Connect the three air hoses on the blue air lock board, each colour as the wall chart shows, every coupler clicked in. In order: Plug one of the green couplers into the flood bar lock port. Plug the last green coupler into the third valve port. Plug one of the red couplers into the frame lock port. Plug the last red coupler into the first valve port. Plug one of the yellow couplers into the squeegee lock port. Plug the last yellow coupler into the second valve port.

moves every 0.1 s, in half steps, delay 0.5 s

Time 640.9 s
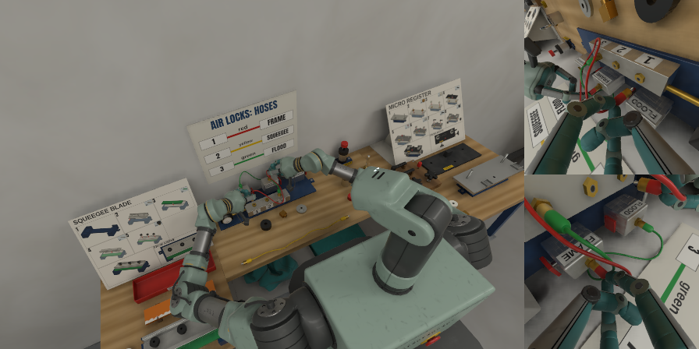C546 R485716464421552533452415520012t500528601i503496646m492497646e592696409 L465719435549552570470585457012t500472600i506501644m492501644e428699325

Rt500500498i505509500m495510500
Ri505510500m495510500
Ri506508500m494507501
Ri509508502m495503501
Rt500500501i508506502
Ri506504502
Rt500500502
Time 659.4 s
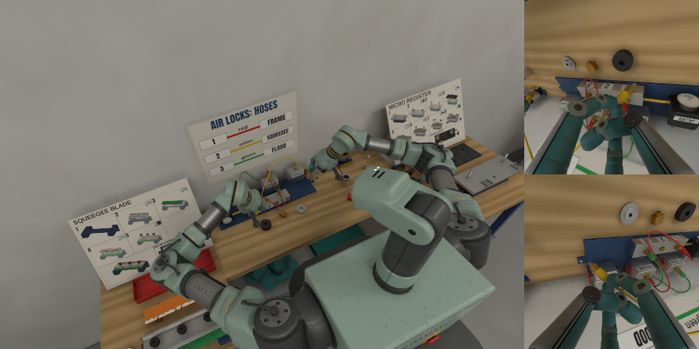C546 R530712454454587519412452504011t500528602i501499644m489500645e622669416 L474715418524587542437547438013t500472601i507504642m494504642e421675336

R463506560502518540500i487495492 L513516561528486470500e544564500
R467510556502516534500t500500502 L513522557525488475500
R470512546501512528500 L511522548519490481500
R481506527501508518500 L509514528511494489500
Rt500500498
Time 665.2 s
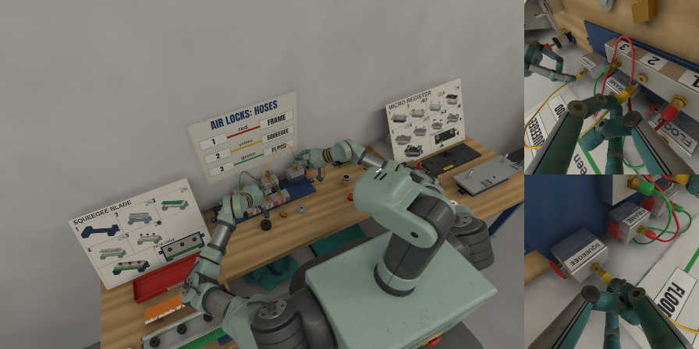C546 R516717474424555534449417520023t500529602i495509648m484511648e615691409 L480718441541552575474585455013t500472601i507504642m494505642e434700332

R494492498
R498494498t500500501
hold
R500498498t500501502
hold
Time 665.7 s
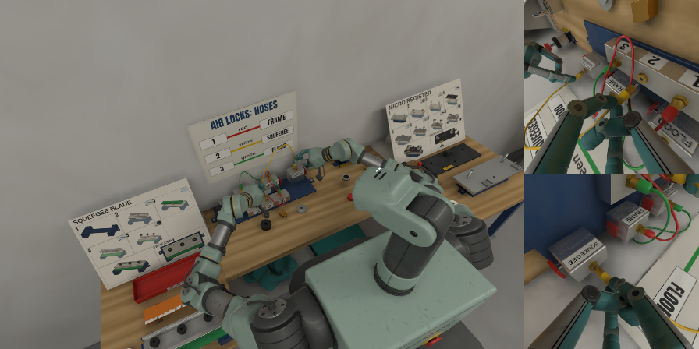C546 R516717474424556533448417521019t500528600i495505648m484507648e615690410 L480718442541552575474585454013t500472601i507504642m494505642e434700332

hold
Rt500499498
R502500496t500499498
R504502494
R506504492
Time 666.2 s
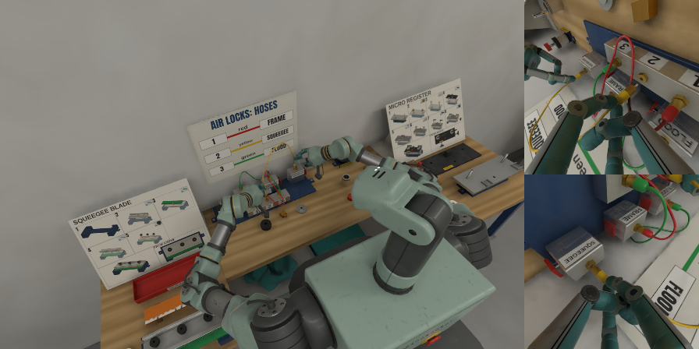C546 R515716475425557533447418522016t500528602i495501647m485503647e614689410 L480718442541552575474585454013t500472601i507504642m494505642e434700332

R508508494
R506512494t500500501
R506516496
R506520496t500501502
R506524496
R506526496
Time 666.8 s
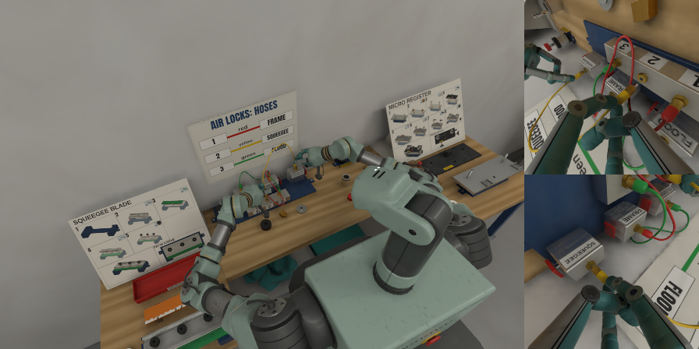C546 R516716474425557533448418522016t500528600i495501647m485503647e614689410 L480718442541552575474585454013t500472601i507504642m494505642e434700332

R504528496t500499498
R504528496
R504526496m513493494
R504522498
R504522498
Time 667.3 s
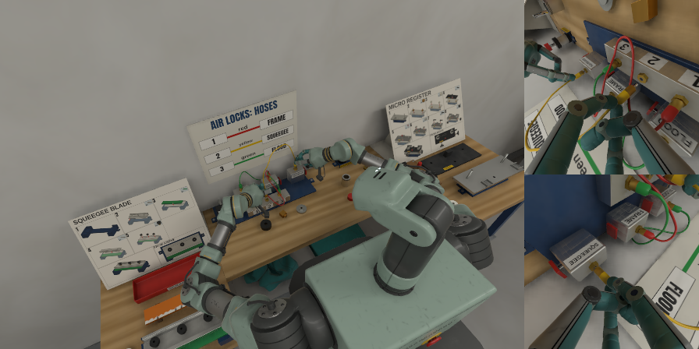C546 R516717474424556533448417521019t500529602i495504648m485508648e615690409 L480718441541552575474585454013t500472601i507504642m494505642e434700332

Rt500500501
Rm513492493
hold
hold
R500512500
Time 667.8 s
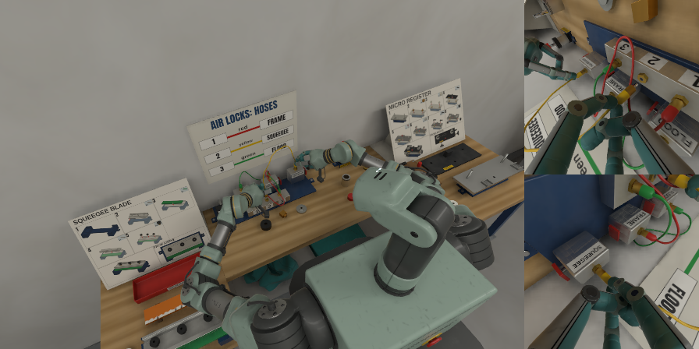C546 R517718473424556533449417521019t500528600i495505648m485510648e616692409 L480718441541552575474585455013t500472601i507504642m494505642e434700332

R498504500
R494494500
R494488500t500500499
R494486500
R496486500
Rt500500501
hold
Rt500501502
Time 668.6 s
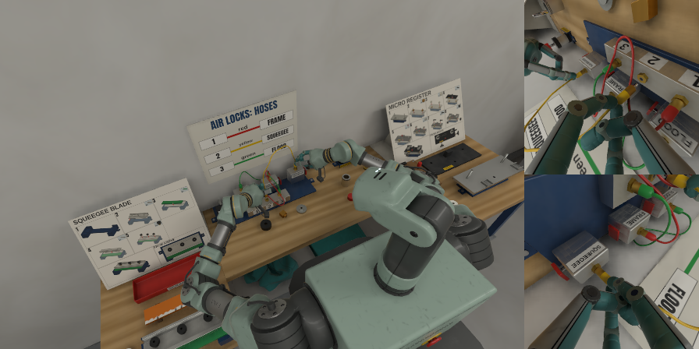C546 R517718473424556533448417521017t500528601i495503648m485508648e615691409 L480718442541552575474585454013t500472601i507504642m494505642e434700332

hold
hold
Rt500500498
Rt500499498i507505502m498507500
hold
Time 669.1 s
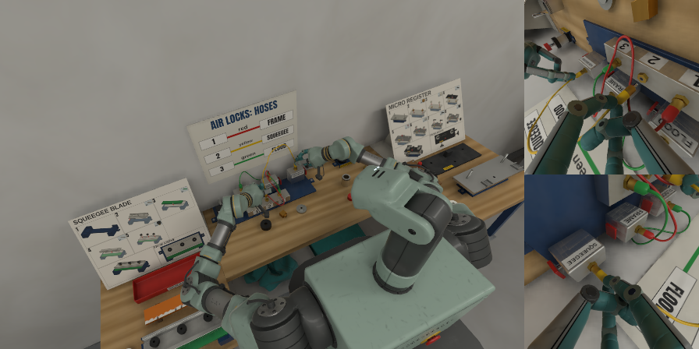C546 R516716474425557532447418522016t500528601i495497646m486502646e615690410 L480718442541553575474585454013t500472601i507504642m494505642e434700332

Ri507505502
Ri508505501
Rt500500501i508504501
Rt500500502i508504501
Rt500501502i508505500
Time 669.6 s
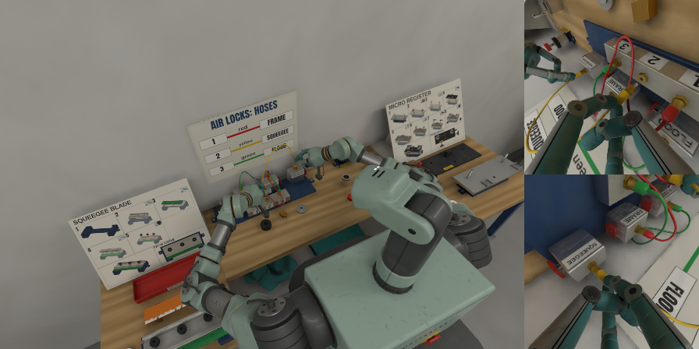C546 R516716474425557532447418522016t500528600i496497646m485502646e615690410 L480718442541553575474585454013t500472601i507504642m494505642e434700332

Ri508505500
Ri508505499
Rt500499498i505503498
Rt500499498i502501499
hold
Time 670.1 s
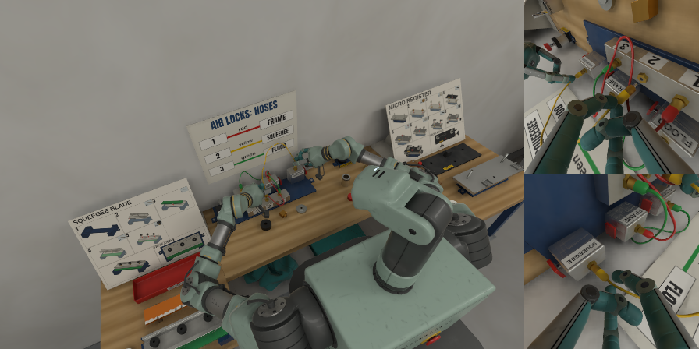C546 R516716474425557533447418522021t500528601i509505648m483508646e615690410 L480718442541553575474585454013t500472601i507504642m494505642e434700332

hold
hold
R514484491500498500500t500500501 L500498498502500498500
R525470483500496500500 L500500500
R538458464500490502500t500501502 L500500500502500498500
R539458446500486502500m500501500 L500500498502500498500
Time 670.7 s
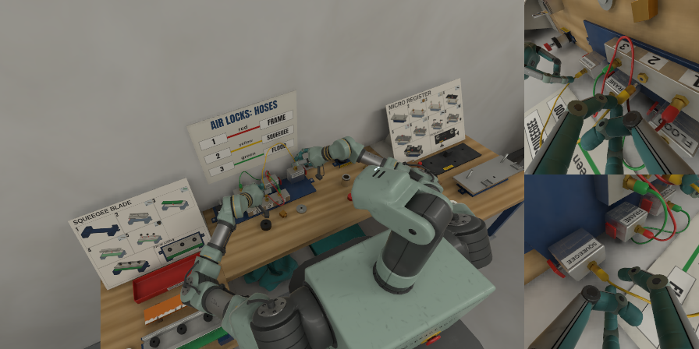C546 R516716474425557532447418522028t500528600i516509647m483508646e615690410 L480718442541553575474585454013t500472601i507504642m494505642e434700332

R518480421500482504500e545496486 L500502498504500498500
R491504404500480504500
R471520401500480504500 L500502500
R467524412502482502500 L500500500502500500500
R472518427502484502500 L500502500504500500500
R479514443500488502500
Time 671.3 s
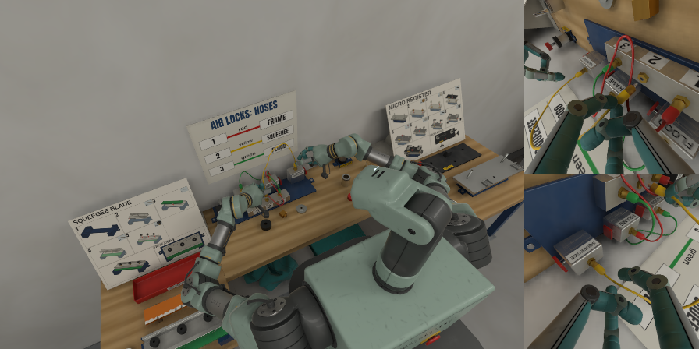C546 R521711469423557529447418520028t500528602i516509647m484509646e622688409 L480719442542551575475586455013t500472601i507504642m494505642e434701332

R488506465
hold
L500498498500500498500
hold
R500498498
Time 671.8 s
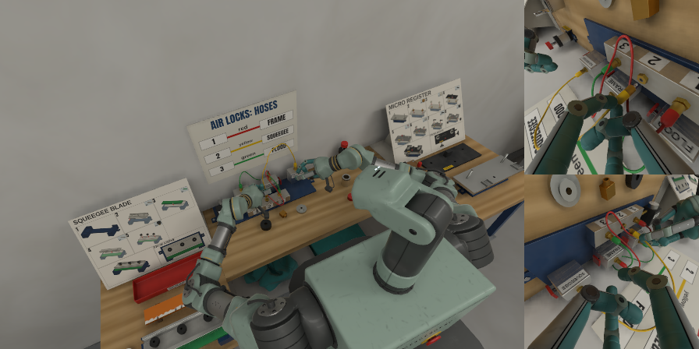C546 R517713450419555519446416512028t500529603i516509647m483510646e626691405 L480720442542549576476587457013t500472601i507504642m494505642e435702331

hold
hold
L502504498
L502510498
L502512496
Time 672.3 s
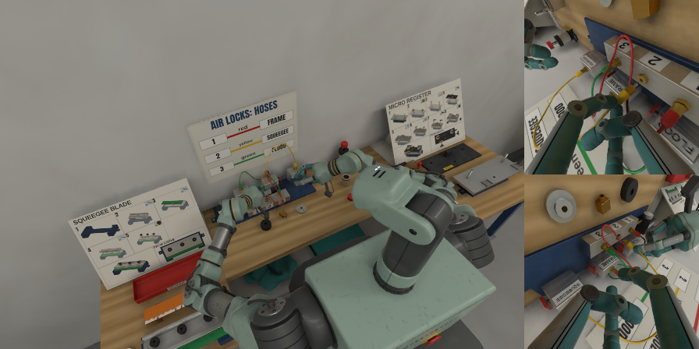C546 R515715446418554516447416511029t500529602i516509647m483510646e626693404 L480720443543548576476587458013t500472601i507504642m494505642e435703331

L500510496
L500506498
L500504498
Lm513502493
Li488503493m513503492
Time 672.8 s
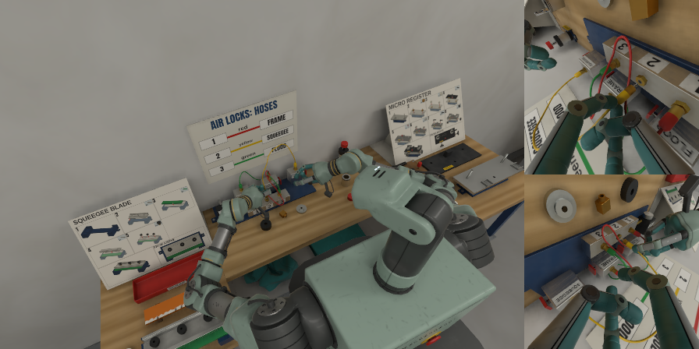C546 R515715446418554516447416511029t500529602i516509647m483510646e626693404 L480721443543548576476588458013t500472601i507504642m494505642e435703331

L500500498t500500501i487504493m513505492
Li487505492
Lm513505491
hold
L502502496
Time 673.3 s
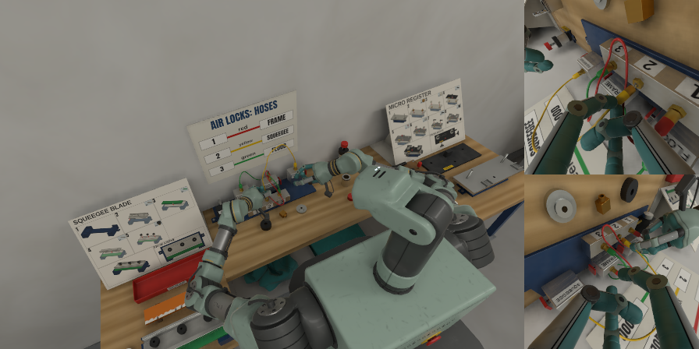C546 R515715446418554516447416511028t500529603i516509647m483510646e626693404 L480723443543548576476588458013t500472601i507504642m494505642e436704330

L502504494
L502510492
L500514492
L500520492
L498524492t500500499
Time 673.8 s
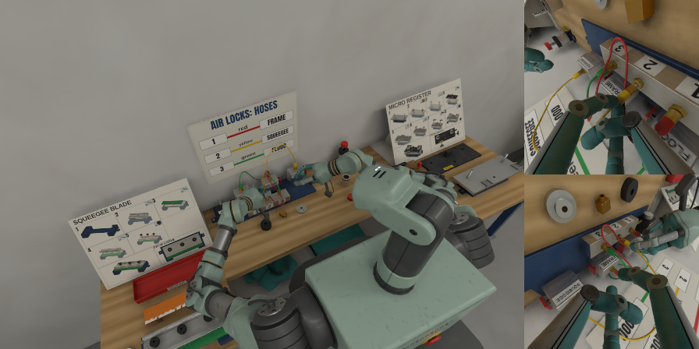C546 R515715446418554516447416511029t500529603i516509647m483510646e626693404 L480722443543548577476588458014t500472602i507506642m494507641e436704330

L498530492t500499500
L498532492m513506490
L498534492t500500501i487507491m513508490
L498530492i488508491
L498532492t500501498i487507491m513508490
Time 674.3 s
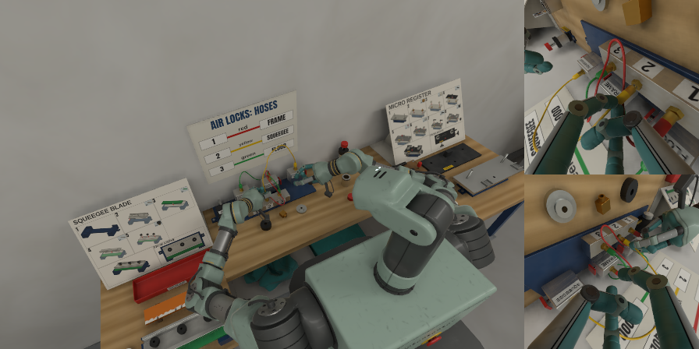C546 R515715446418554516447416511029t500529602i516509647m483510646e626693404 L480723442543547577476588459013t500472602i507505643m494505642e436705329

L498532492
hold
hold
L500520496
L502512498
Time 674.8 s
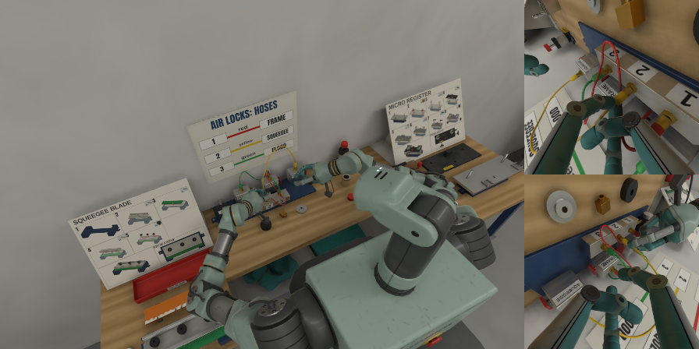C546 R515714446418554516447416511029t500529602i516509647m483510646e626693404 L480725441543546577477589460012t500471603i507501644m494502643e437706328

L502504500
L502496502
L502494502
L502494500
Lm513506491
L500498496t500500499i487503492
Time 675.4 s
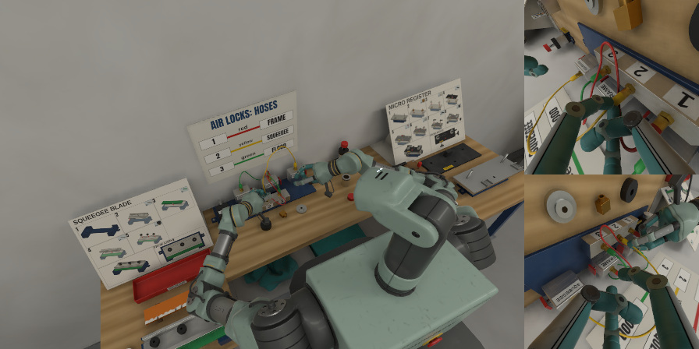C546 R515715446418554516447416511028t500529603i516509647m483510646e626693404 L480726441543547577477588460011t500472600i507499644m494500643e437706328

Li487503492
Li486504492m514505491
Lt500500501
Li505497502m494497503
Lt500500502i507495500m491494502
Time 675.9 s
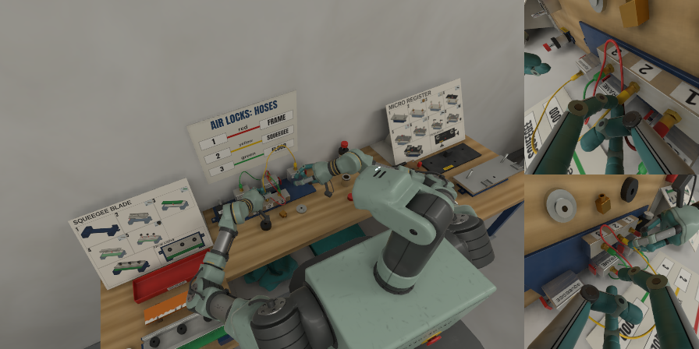C546 R515715446418554516447416511029t500529603i516509647m483510646e626693404 L480724442543548577477588458014t500472600i507505642m494506641e437705329

Lt500500502i507495500m493495500
Li508494500m492494500
Li507491503m492491503
Lt500500498i504491504m495491504
Li501493503m498493503
Lm501496502
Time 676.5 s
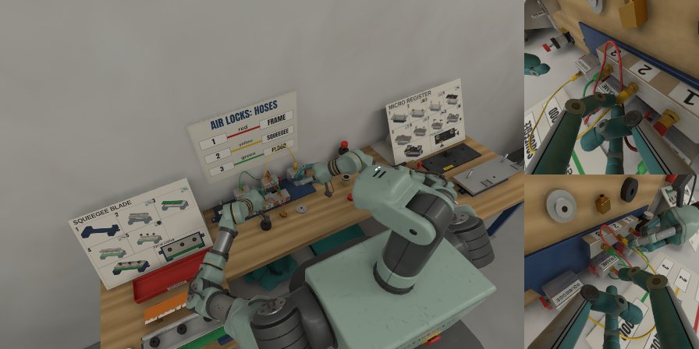C546 R515715446418554516447416511029t500529602i516509647m483510646e626693404 L480725442543548576476587458018t500472601i511503642m489503643e437705329

Li499498501
hold
Lt500500501
hold
Lt500500502
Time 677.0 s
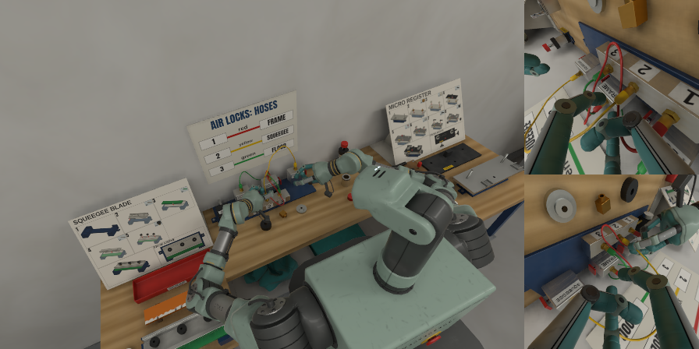C546 R515715446418554516447416511029t500529602i516509647m483510646e626693404 L480725442543548576476588458028t500472600i517492646m483492646e437705329

hold
R502496496t500487521i499499500m501499500 L500496494t500512522i498501500m501500500
R513492487500500496500t500452542i506503500m494503500 L493484482498500502500t500547543i506496500m494496500
R529486476500502494500t500445537i514508500m487508500 L484470467496500502500t500554537i513492500m487492500e469480486
R546478463497504488500t500451520i520512500m480512500 L477450441492498504500t500552520i520488500m480488500
R558472453497506486500t500464506i520512500m480512500 L478440419488498507500t500536506i520488500m480488500
R569466446495506484500t500477502 L486436397483498511500t500522502e452468457
R575464442495508482500 L498438382479498511500e462476458
R577466442495508482500 L507444373477498513500e468478462
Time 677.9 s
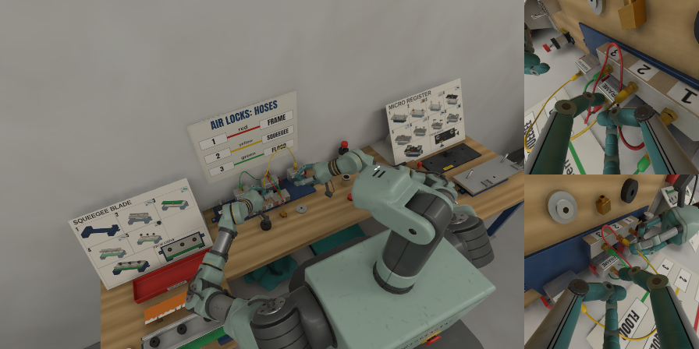C546 R516714446418555516446417511013t500500635i519511647m481511646e626692404 L479724441542549576476587457013t500499636i519489647m481489647e436705329

R575466442495506482500e551466485 L509448373477498513500e464468468
R569470448495506482500e543470484 L510454383477498511500e471470478
R562474453495504484500 L509458397478498509500e475470485
R550478461497504486500 L508466415482498507500
R538480468497504490500 L505472436486500507500
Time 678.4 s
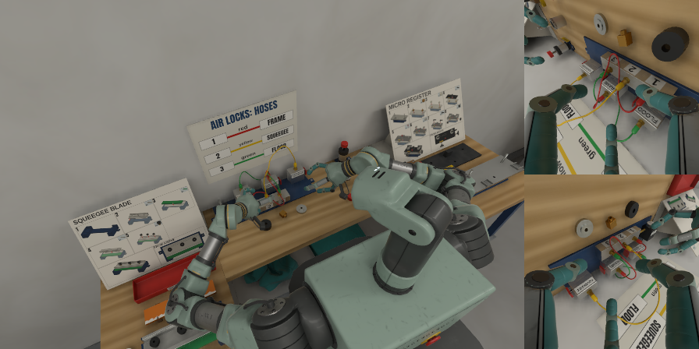C546 R528709437425563518439422515077t500453647i540523647m460523646e638686402 L476713424538558572472581449077t500547647i540476647m460476647e426699320

R525486479 L504482460
L503490480
L502496494498500500500
hold
L500498498
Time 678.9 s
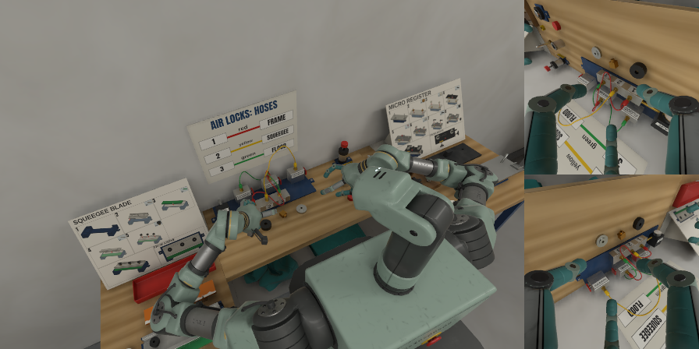C546 R544704426434573520430432521080t500452647i541524647m459524646e648678399 L478704399531572562467569436079t500548647i541476647m459476647e420693314

R500498498
hold
hold
hold
hold
